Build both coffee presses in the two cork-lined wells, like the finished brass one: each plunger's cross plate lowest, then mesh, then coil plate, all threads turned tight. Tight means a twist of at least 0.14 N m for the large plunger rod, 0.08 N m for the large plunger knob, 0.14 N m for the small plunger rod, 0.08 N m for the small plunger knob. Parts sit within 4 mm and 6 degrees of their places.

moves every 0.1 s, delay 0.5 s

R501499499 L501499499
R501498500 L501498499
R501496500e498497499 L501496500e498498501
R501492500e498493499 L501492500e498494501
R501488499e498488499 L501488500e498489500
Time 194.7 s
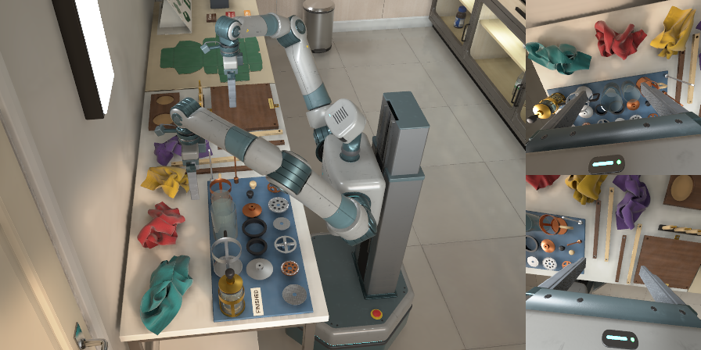C541 R467773666500600500490500599128e523737722 L443784559500600500490500600128e515736517

R502483499e498484499 L502483500e498485500
R502479499e498480499 L502479499e498480500
R501475500e498476499 L501475499e498476501
R501470500e498473499 L501471499e498473501
R501467500e498471498 L501467500e498472502
R501464499e498470497 L501464500e498472503
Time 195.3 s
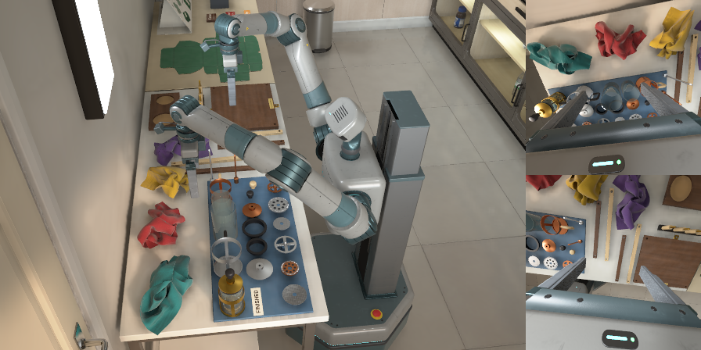C541 R467771666500600500490500599128e523735722 L443782559500600500490500600128e515734517

R501466499e498470497 L501465500e498472503
R501468499e498471498 L501468499e498472502
R501471499e498472499 L501471499e498473500
R501471499e498472499 L501472499e498473500
R501471499e498472499 L501471499e498473500
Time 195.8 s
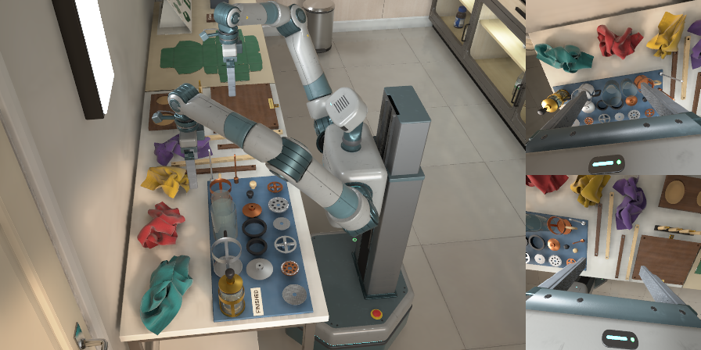C541 R467760666500600500490500599128e523726722 L443771559500600500490500599128e515725518

R502470499e498471499 L501470500e498472501
R502469500e498471499 L502469500e498472501
R502470500e498471499 L502470500e498472501
R501471500e498472500 L502472499e498473500
R501471499e498472499 L501471499e498473501
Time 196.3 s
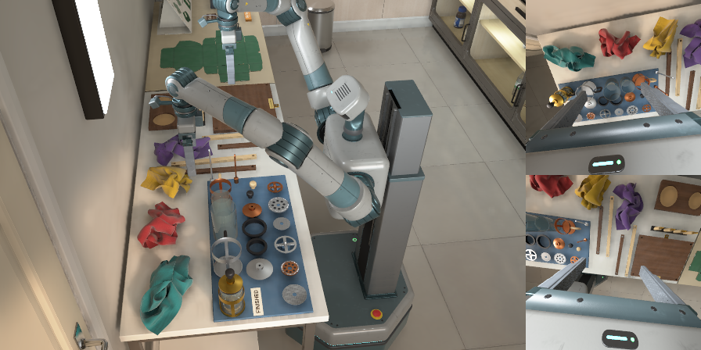C541 R467748666500600500490500599128e523714721 L443759559500600500490500600128e515713518

R501471499e498472499 L501471499e498473501
R501471499e498472499 L501471500e498473501
R501471499e498472499 L501472500e498473500
R501470500e498471499 L501470500e498473501
R501470500e498471499 L501470499e498472501
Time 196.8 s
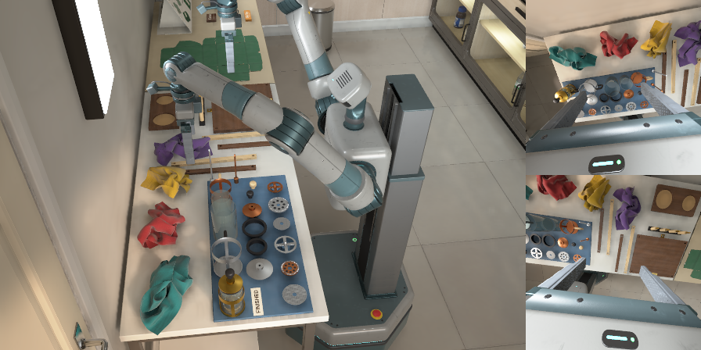C541 R467737666500600500490500599128e523703721 L443747559500600500490500600128e515702518

R502471500e498471499 L501471499e498472501
R502470499e498471499 L502470499e498472501
R502470499e498471499 L502471499e498473500
R501471499e498472499 L502471499e498473500
R501472499e498472499 L501472499e498473500
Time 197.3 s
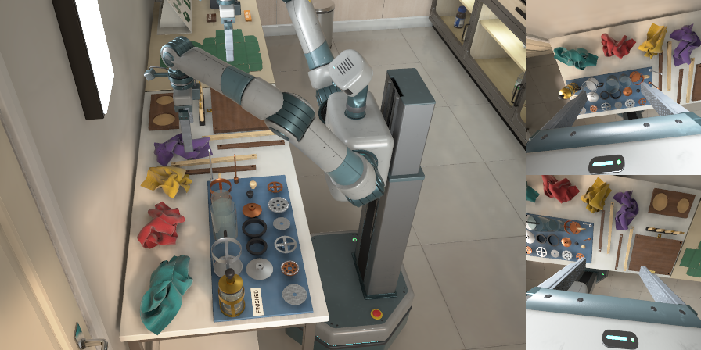C541 R467726666500600500490500599128e523692721 L443736559500600500490500599128e515691518

R501471499e498472499 L501471500e498473501
R501471500e498472499 L501471500e498473501
R502470500e498472499 L501470500e498473501
R502470500e498472499 L502470499e498473501
R502471499e498472499 L502472499e498473501
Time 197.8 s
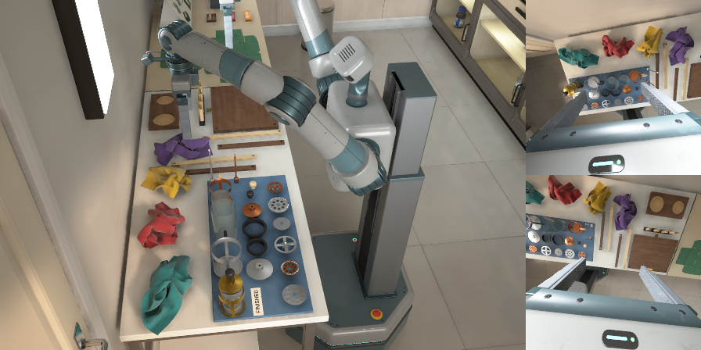C541 R467713666500600500490500599128e523678721 L443724559500600500490500599128e515677518

R501472499e498472499 L502472499e498473501
R501471499e498472499 L501471499e497473501
R501471499e498472499 L501471499e497473501
R502471499e498472499 L501471500e497473501
R502471499e498472499 L502472500e498473501
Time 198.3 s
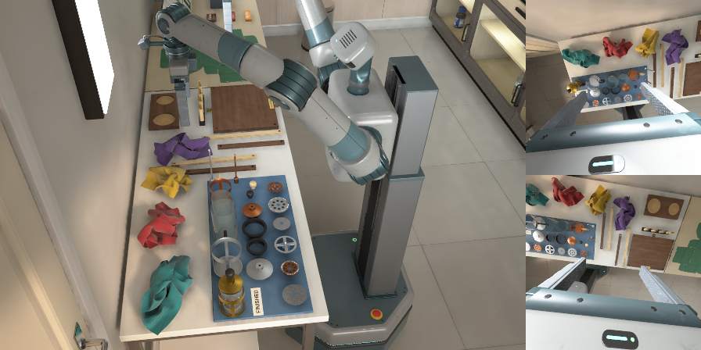C541 R467703666500600500490500599128e523669721 L443713559500600500490500600128e515668518

R502471499e498472499 L502471500e498473501
R501471499e498472499 L502471499e498473501
R501470499e497472499 L501470499e497473501
R501471500e497472499 L501471499e497473500
R501473500e498472500 L501473499e497473500
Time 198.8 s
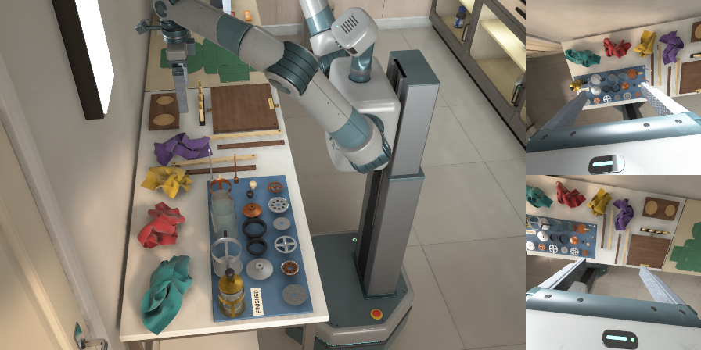C541 R467692666500600500490500599128e523658721 L443703559500600500490500599128e515657518

R502477500e498473502 L502477499e498473499
R502481499e498478501 L502481499e498478499
R502486499e498484500 L502486500e498485500
R502490499e498491499 L502490499e497492501
hold
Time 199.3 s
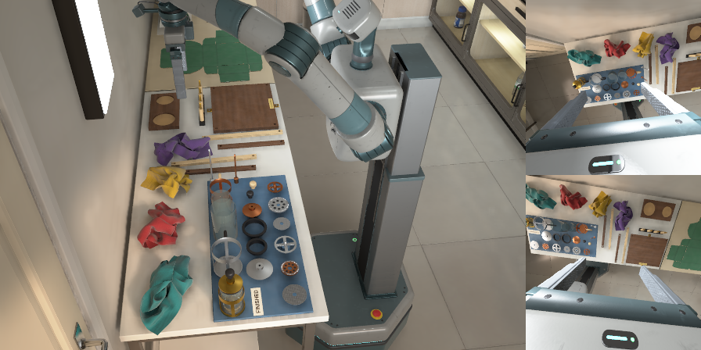C541 R467681666500600500490500599128e523647721 L443691559500600500490500600128e515646518

L501497499
hold
hold
B499501502
B493505511
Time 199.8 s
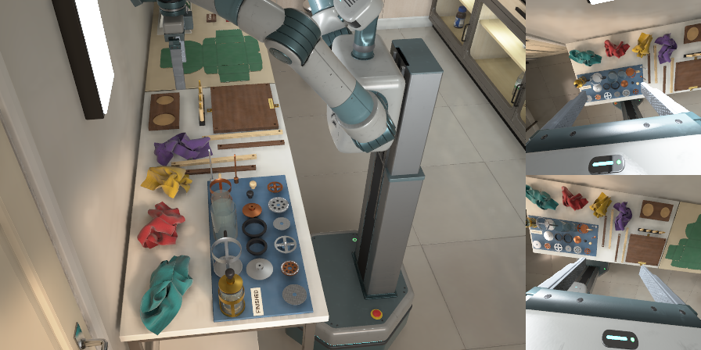C541 R467675666500600500490500599128e523638722 L443685559500600500490500599128e515637517

B483510525
B472516541
B463521554
B456526564
B451528572
B449529576
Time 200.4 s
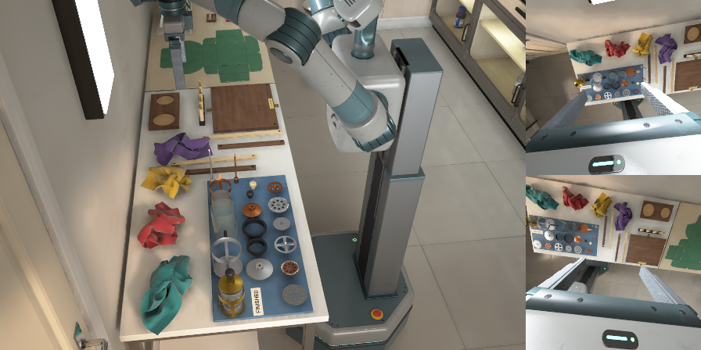C541 R467675664501600499488501599128e523638719 L445685556501600500488501599128e521637514

B449529577
B451528573
B455525567
B461522558
B469518547
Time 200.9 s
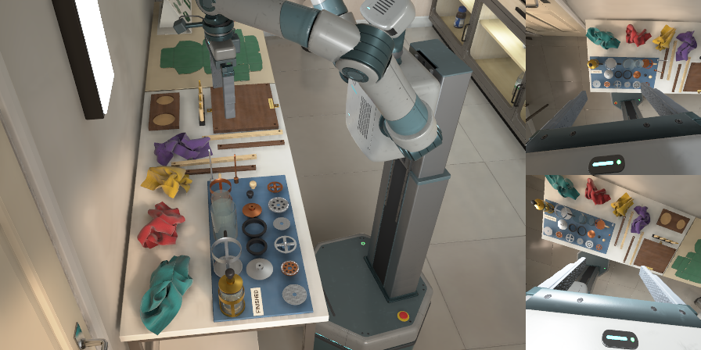C541 R482674627500600500467500594128e524638692 L484685517500600500467500594128e570637492

B479513532
B490506516
hold
hold
hold
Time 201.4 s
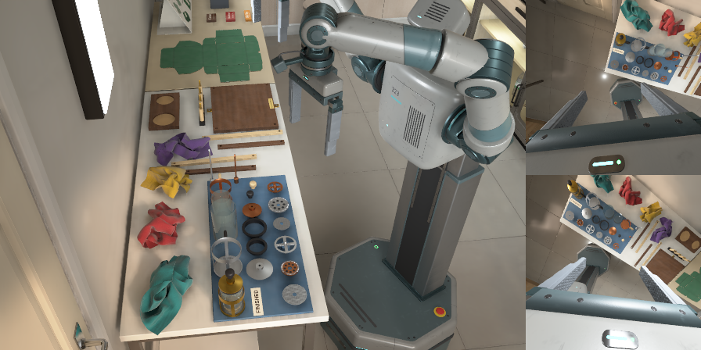C541 R506674593500600500445500584128e530638667 L534685486500600500446499584128e619637483

R504498501
hold
hold
hold
hold
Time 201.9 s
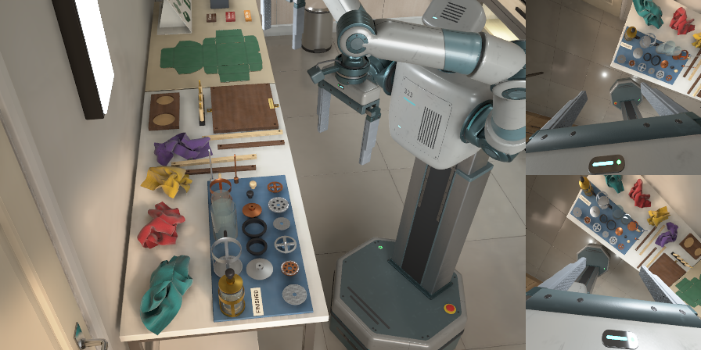C541 R509675588500600500442500581128e530638664 L541685483500600500442500581128e625637482

hold
hold
hold
hold
hold
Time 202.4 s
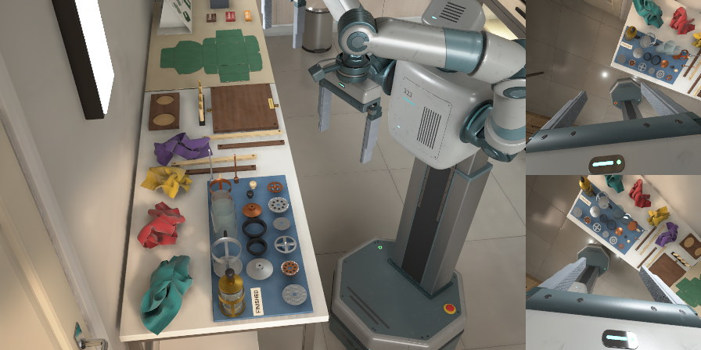C541 R510674588500600500442500581128e531638665 L543685483500600500442500581128e625637482

R502510497500499500500e490507498
R501522494500498500500e481514499
R502541491500496500500e476520502
R502555488500496500500e476521503
R503566488500495500500e471526502
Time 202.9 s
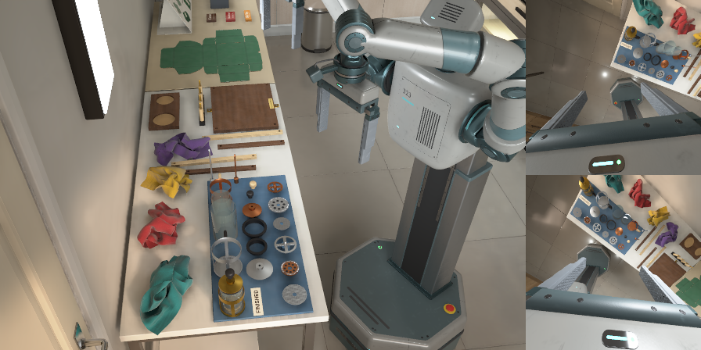C541 R510674588500600500442500581128e531638665 L542685483500600500442500582128e625637483

R504571487500495500460e467531500
R504573487500495500460e467531498
R504574487499495500460e471528495
R503574487499495500476e475525493
R504573487499495500500e476524490
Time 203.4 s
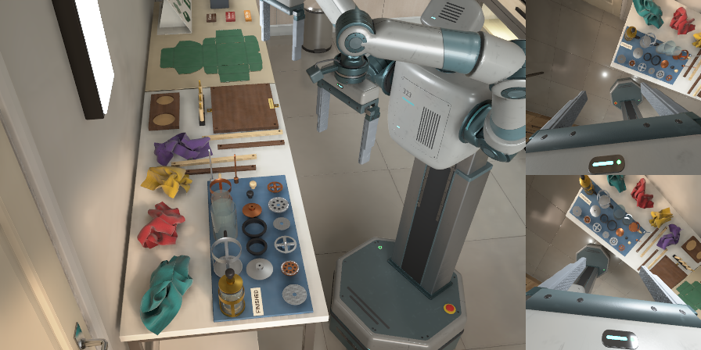C541 R510687585500600500439500579128e523645666 L542685483500600500442500582128e625637483

R504573487499495500500e477523487
R504573487500495500500e477523484
R503574487500495500500e476524481
R503574488500495500500e476525478
R503574488499495500500e476527477
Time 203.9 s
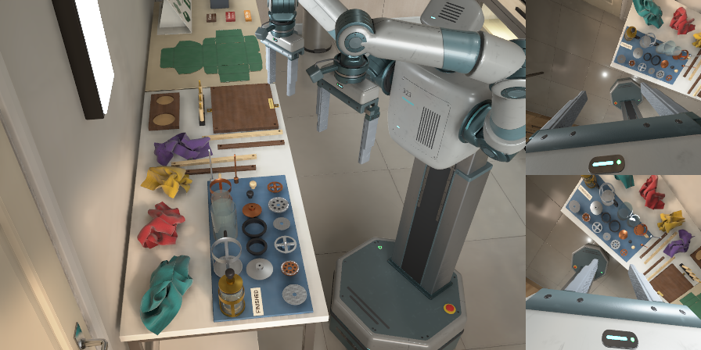C541 R510717580500600501434499575071e512655664 L542685483500600500442500582128e625637483

R504573488499495500500e477527474
R504573489499496500500
R504573489499496500500e473542473
R503574489500496500500e472547473
R502574489500496500500e474549471
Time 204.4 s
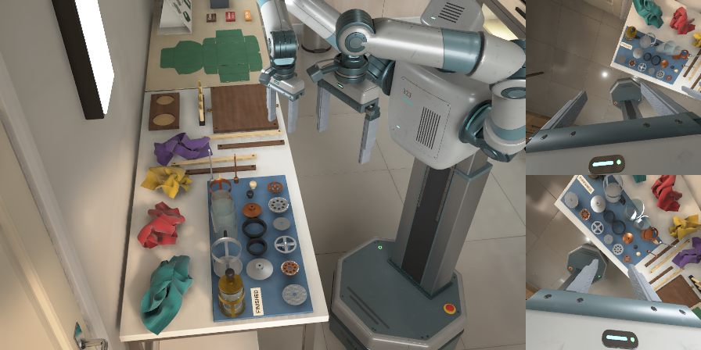C541 R511746575500600501429499570071e503665657 L542685483500600500442500582128e625637483

R502574490499496500500e477552472
R503574490499496500500e478557475
R503574491499496501500
R503574492
R502574493499497501500e487558479
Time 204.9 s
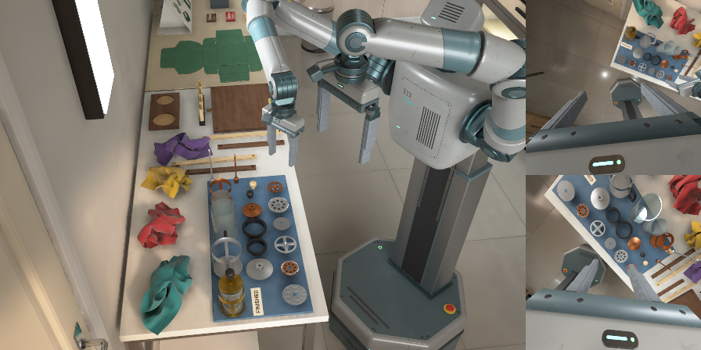C541 R512773571500600501425500567071e495676648 L542685483500600500442500582128e625637483

R502572494e490562483
R502566495499498500500
R502557497
R502543498
R501530500
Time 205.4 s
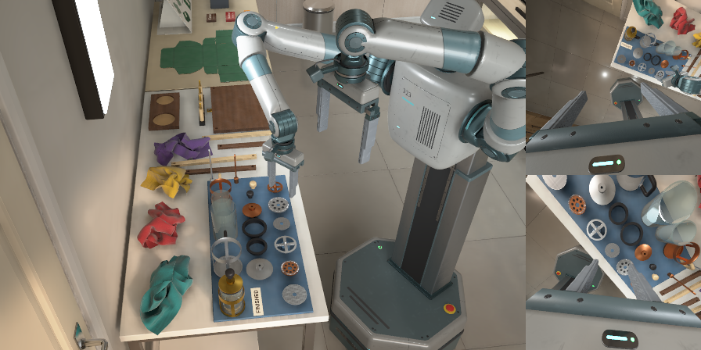C541 R512803567500600501422500562071e487697638 L542685483500600500442500582128e625636483

R501517500
hold
hold
hold
hold
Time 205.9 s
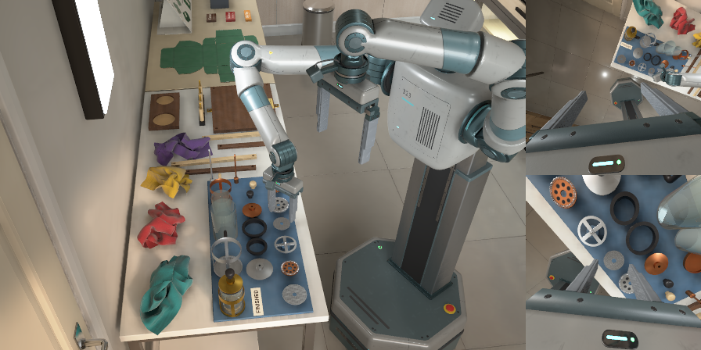C541 R512828565500600500420500561071e484717632 L542685483500600500442500582128e625637483

hold
hold
R502498500
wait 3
R500505501
R499512501
R499516501501500500500
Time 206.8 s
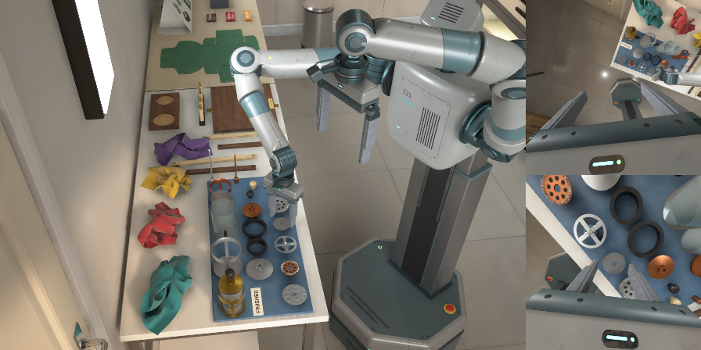C541 R512833565500600500420500561071e484720631 L542685483500600500442500582128e625637483

R499516501
R500510500
hold
hold
R501500501500500500485
hold
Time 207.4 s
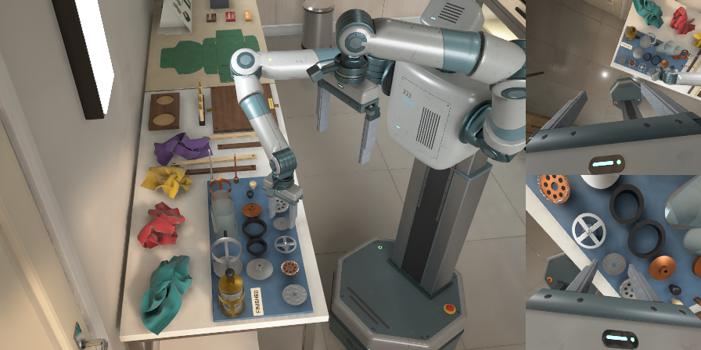C541 R512836565500600500420500561071e484723630 L542685483500600500442500582128e625637483

hold
hold
R501498501
R501491506500500500497e500501509
R500482514500501500500e500501523
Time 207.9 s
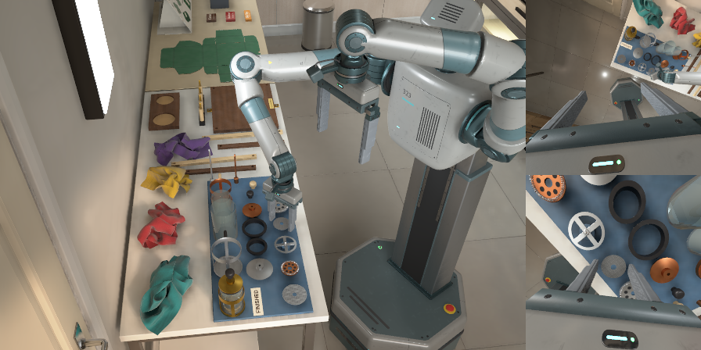C541 R512838565500600501420500561058e484724630 L542685483500600500442500582128e625637483

R498477532500502500500
R495478549499504500500
R494483563500505500500
R493488570500506500500e513502583
R493492572500506500500e519505586
R493495571500506500500e524506582
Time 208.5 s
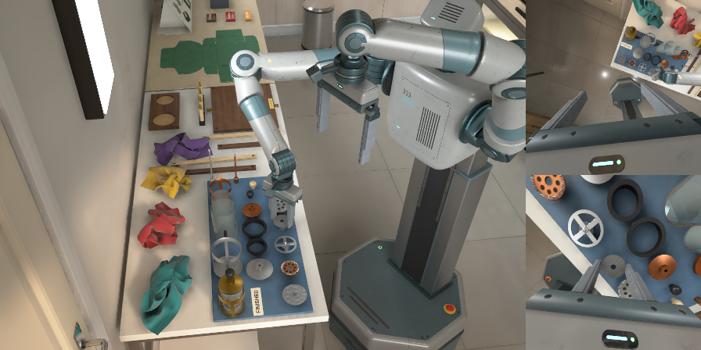C541 R512835567500600501421500561059e484724633 L542685483500600500442500582128e625637483

R494498564500505501500e526505572
R496502555501504500500e525508559
R497505540501503500500e520510542
R498508526501502500500e514512527
R499506514e508509515
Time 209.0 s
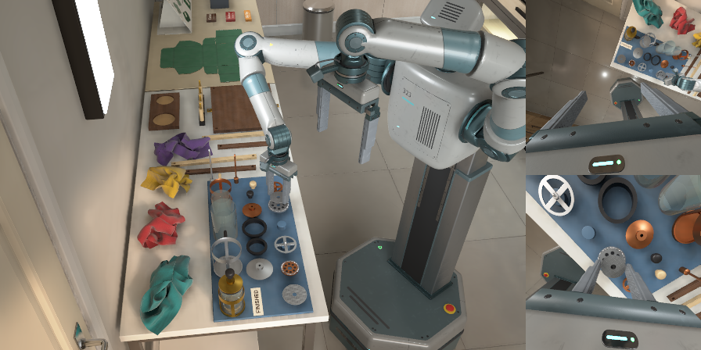C541 R509830592500600500425501566059e487723661 L542685483500600500442500582128e625637482

Re503505505
hold
hold
hold
hold
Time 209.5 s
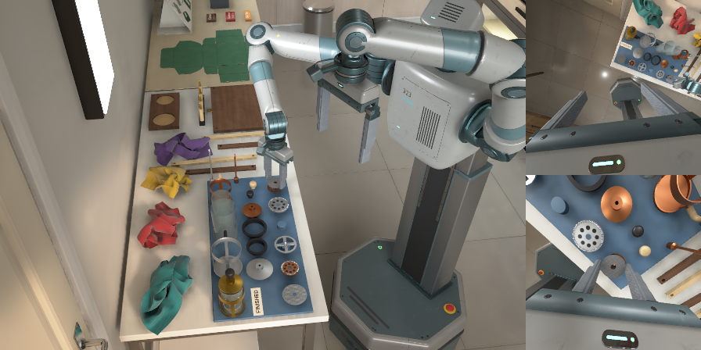C541 R507831610500600500428500570059e496726685 L542685483500600500442500582128e625637482

R501502499
R501506499
R501509499
R501509499
R501509500
R501508500
R502506500
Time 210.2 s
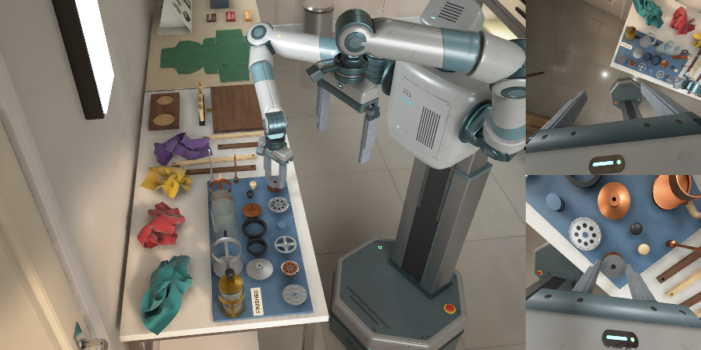C541 R507832611500600500429500570059e497727687 L542685483500600500442500582128e625637482

hold
hold
hold
hold
R501498500500500501510
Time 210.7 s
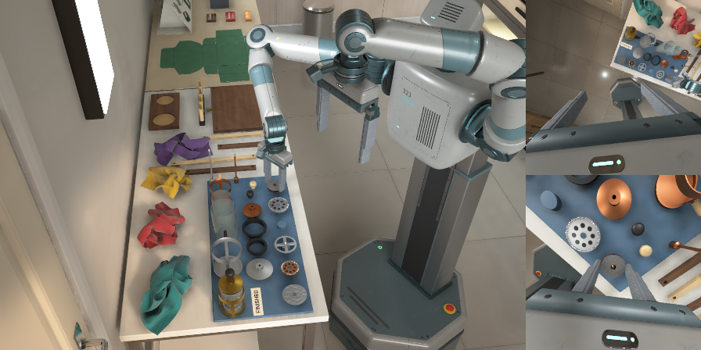C541 R507836611500600500429500570059e497729685 L542685483500600500442500582128e625637482

hold
hold
hold
R501493499
R501483498
R502473489
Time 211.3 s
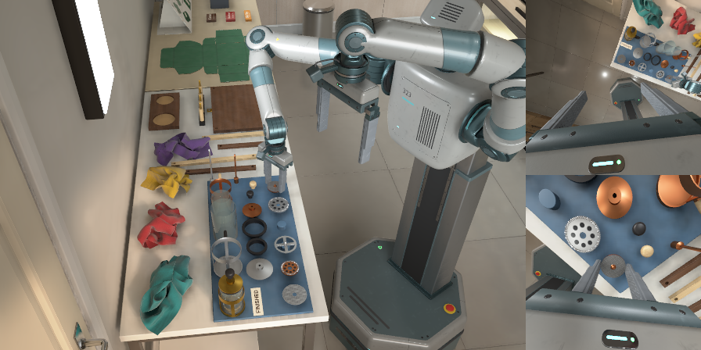C541 R507837611500600500429500570067e496730685 L542685483500600500442500582128e625637482

R504467474499501500503
R506470457e481489459
R508478442500502500500e474492441
R509486434e472494428
R509491430500502500500e476499422
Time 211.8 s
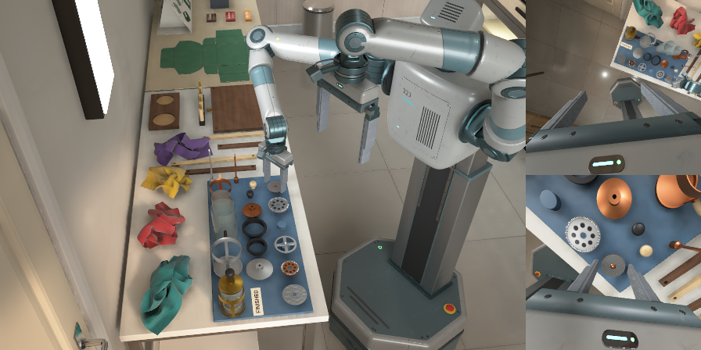C541 R507835611499600500429499570069e497729686 L542685483500600500442500582128e625637482

R510494428500502500500e480501421
R510495428e485501421
R510495428499502500500e490502423
R510495428499502500500e494501426
R510495428499502500500
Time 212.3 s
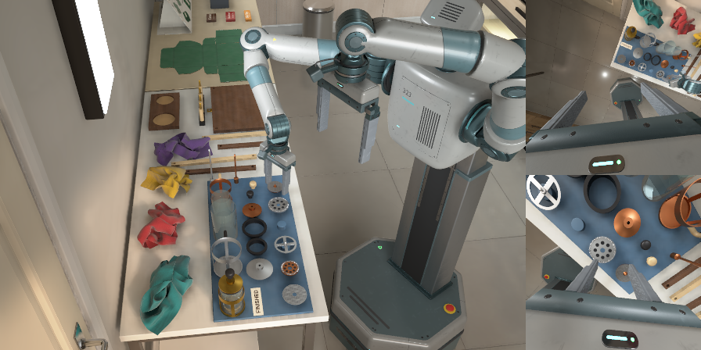C541 R509825592499600500430499571072e488725665 L542685483500600500442500581128e625637482

R510496428
R510497428500502500500
R510499428
R509502428499502500500
R509505430499502500500
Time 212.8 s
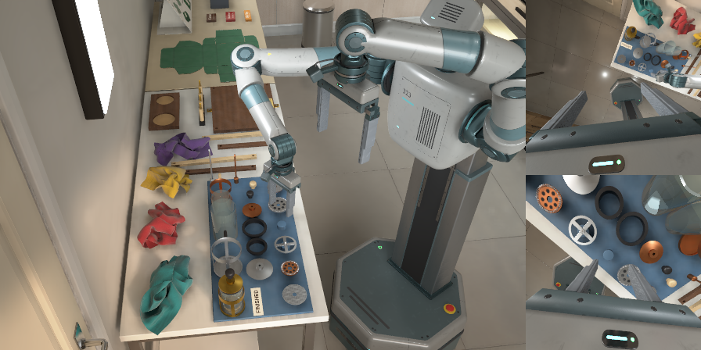C541 R512823564500600500432500573072e484725635 L542685483500600500442500582128e625637483

R508509436
R508514445e519514447
R506517459499501501500
R504517474
R502514487
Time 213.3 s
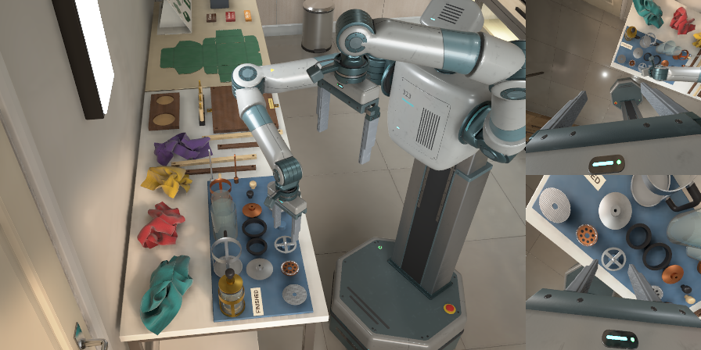C541 R515823538500600501433499575072e486727612 L542685483500600500442500582128e625637483

hold
R500503499
hold
hold
hold
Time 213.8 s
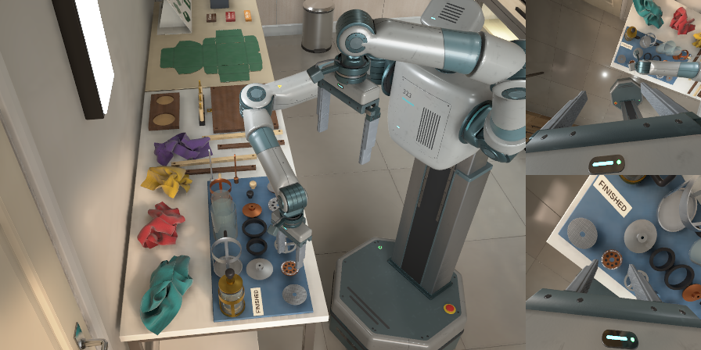C541 R518829517500600501435499576072e493732593 L542685483500600500442500582128e626637483

hold
hold
hold
R500499501
hold
hold
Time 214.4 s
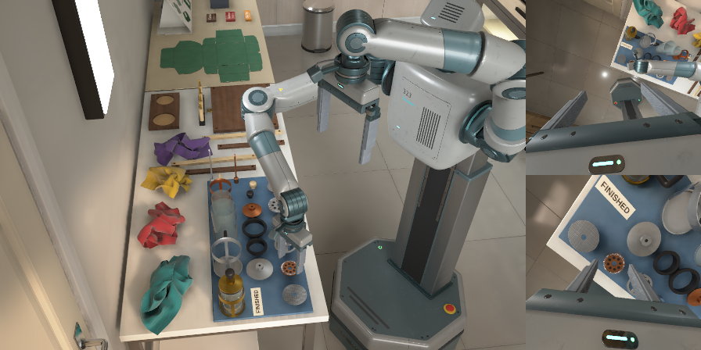C541 R518831516499600500435500576072e494734592 L542685483500600500442500582128e626637483

R500507502
R500515503
R500520504
R501518503
R501511501
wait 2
R501500501500500500484
hold
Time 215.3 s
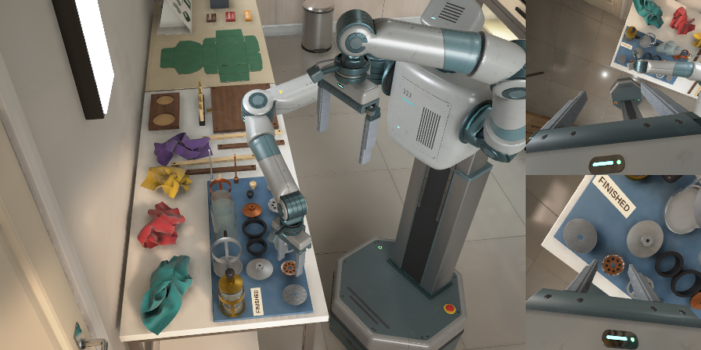C541 R517836517500600500435500576072e494737592 L542685483500600500442500582128e626637483

hold
hold
R500498502
R500491507
R498482516
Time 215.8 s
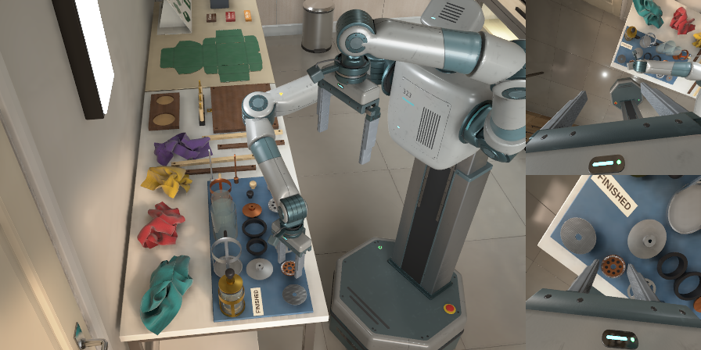C541 R517838517500600500435500576057e494738592 L542685483500600500442500582128e626637483

R497477533
R495477551
R493482565500499499500
R493486572
R492490575e485487567
R493493575
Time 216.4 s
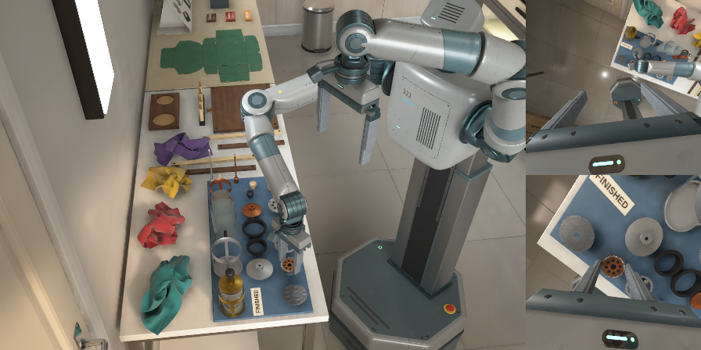C541 R517834520499600500435500576057e492735596 L542685482500600500442500582128e626637483

R493495576501499500500
R493496575
R493496575
R493497575501499500500
R493498575e509494576
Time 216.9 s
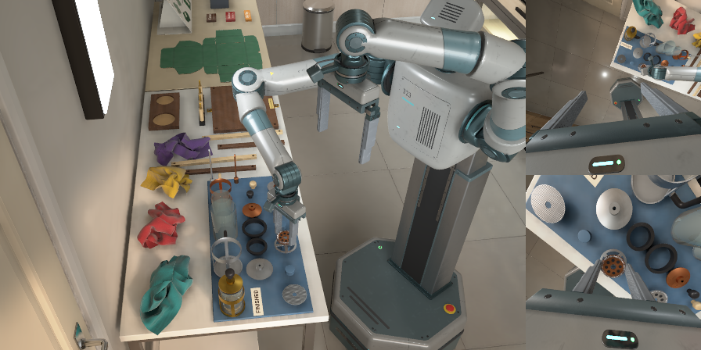C541 R514828547500600499434500575057e485729621 L542685483500600500442500582128e625637483

R493499575500499500500e515495577
R494500574500499500500e519494577
R494502572 Le496502500
R495504566501499500500
R495506556
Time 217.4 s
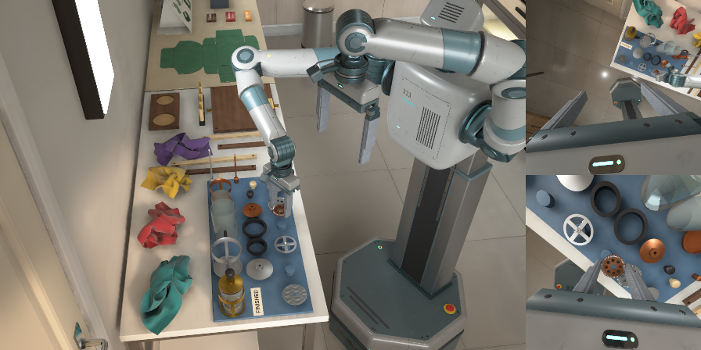C541 R511827574500600500433500574057e484728645 L542685483500600500442500582128e625637483

R497508541
R498509527
R500507514
hold
hold
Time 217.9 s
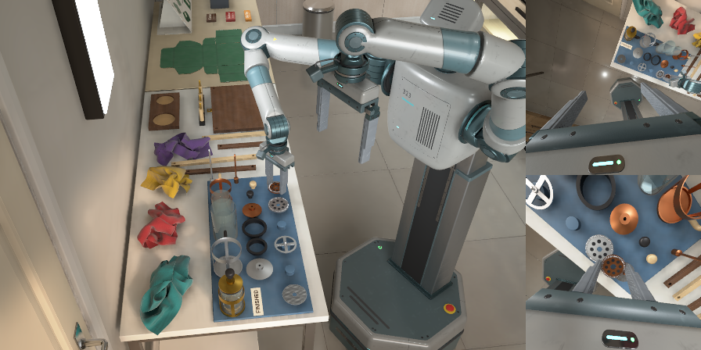C541 R507829604500600499432501573057e494725681 L542685483500600500442500582128e625637483

R501499501
hold
hold
hold
hold
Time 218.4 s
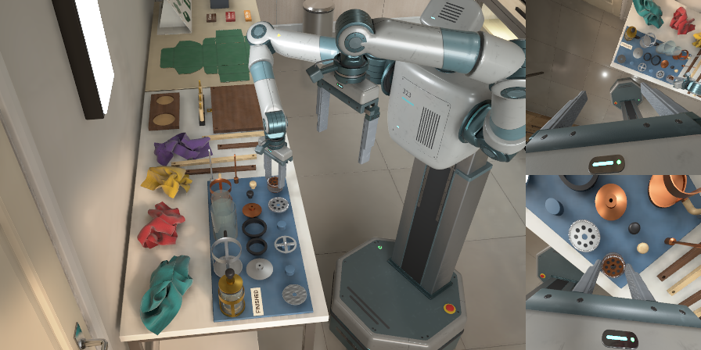C541 R507831611500600500432500573057e497726687 L542685483500600500442500581128e625637482

R502499498
hold
hold
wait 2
R501502500
R501505500
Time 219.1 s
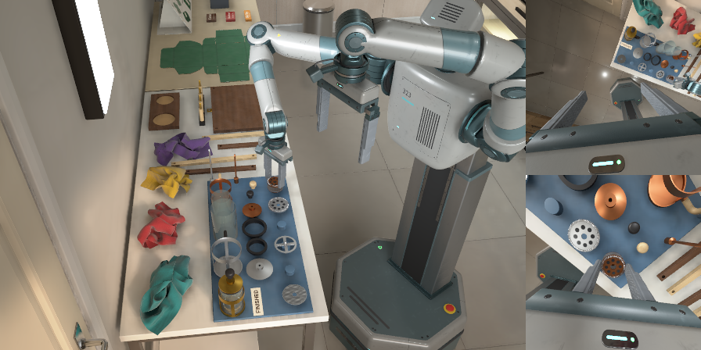C541 R507831611500600500432500573057e497726687 L542685483500600500442500582128e625637483

R501508500
R501509500
R501509499
R501509500
hold
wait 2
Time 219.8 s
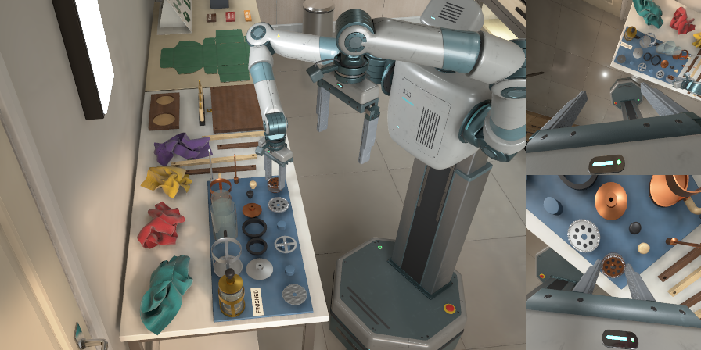C541 R507833611500600500432500573057e497727686 L542685483500600500442500582128e625637483

hold
R501499499500500500512
hold
hold
hold
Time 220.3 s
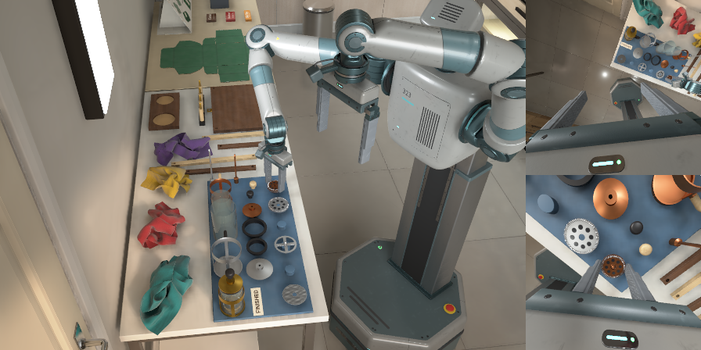C541 R507836611500600500432500573057e496729685 L542685483500600500442500582128e625637483

R501497500
R502488499
R502478495500500500518
R504469480
R505467463
R507472446
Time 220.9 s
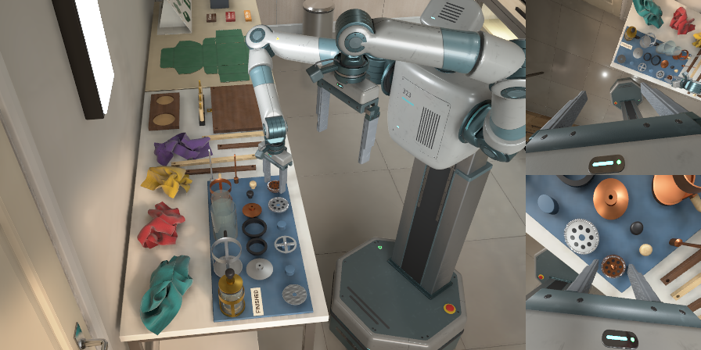C541 R507836611500600500432500573069e496729685 L542685483500600500442500582128e625637483

R508479435e473493432
R509487430500501500500e474493423
R509491428
R510495428
R510496428
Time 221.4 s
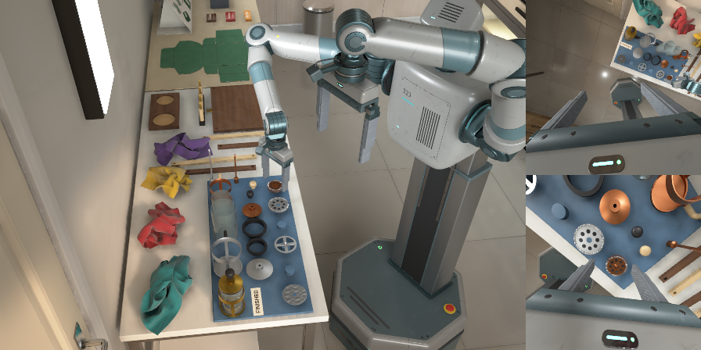C541 R507829606500600500432500573087e495726683 L542685483500600500442500582128e625637483

R510498428
R510499428499501500500
R510500427e501504427
R510501427
R510501427
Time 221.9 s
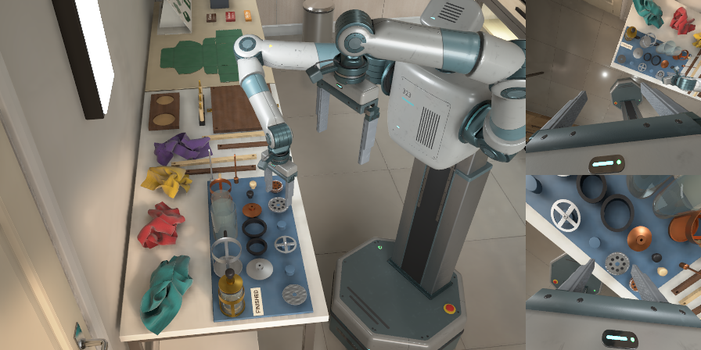C541 R510823577500600500433500574087e485724648 L542685483500600500442500582128e625637483

R510501428500501501500
R510501428
R509502428
R509504428499501500500
R509505429
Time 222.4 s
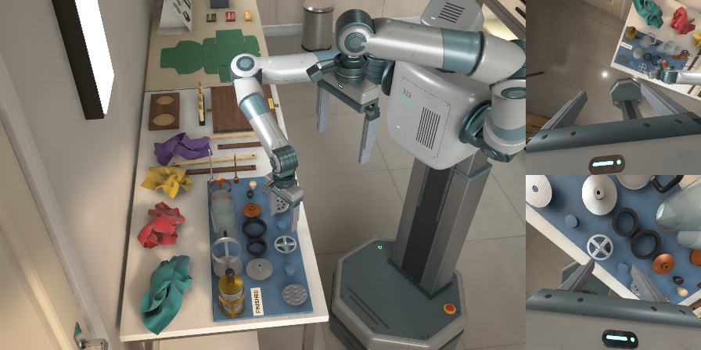C541 R513823551501600500433500575087e484725625 L542685483500600500442500582128e625637483

R509507430
R509508432
R508512440499501501500
R506514450
R504515465
